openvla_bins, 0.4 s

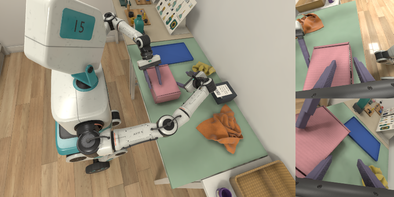R 227 -130 988, -28 -26 92, 71 -70 1, 84. L 46 -85 934, 27 87 42, -92 36 -15, 58. Base. Camera 844, 10 -50 -86

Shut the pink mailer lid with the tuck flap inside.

128 128 128 128 128 128 167 127 130 132 128 128 128 115 128 128 128
